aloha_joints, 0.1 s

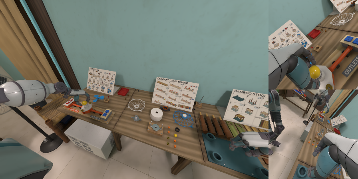R joints 72 85 -76 108 119 -63 -74, 485 -429 1020, 0 -1 -100, 8 100 0, 27, tips 21 25 154, 22 91 155, 9 55 92. L joints 84 89 -100 85 116 -32 -39, 552 701 935, -1 1 -100, -96 30 1, 51, tips 21 -22 153, 34 -94 154, 9 -94 154. Torso joints 556. Base. Camera 128 29 1551, 76 27 -60, 34 -94 0
[1.461, 1.554, -1.745, 1.488, 2.030, -0.551, -0.674, 0.43, 0.021, -0.022, 0.153, 0.034, -0.094, 0.154, 0.009, -0.094, 0.154, 1.263, 1.482, -1.333, 1.888, 2.082, -1.101, -1.293, 0.23, 0.021, 0.025, 0.154, 0.022, 0.091, 0.155, 0.009, 0.055, 0.092, 0.556, 0.000, 0.000, 0.000]

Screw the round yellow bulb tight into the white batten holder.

[1.450, 1.578, -1.739, 1.562, 1.759, -0.470, -0.271, 0.43, 0.021, -0.022, 0.153, 0.034, -0.093, 0.154, 0.009, -0.094, 0.154, 1.263, 1.482, -1.332, 1.890, 2.082, -1.102, -1.292, 0.23, 0.022, 0.025, 0.154, 0.022, 0.091, 0.155, 0.009, 0.055, 0.092, 0.556, 0.000, 0.000, 0.000]
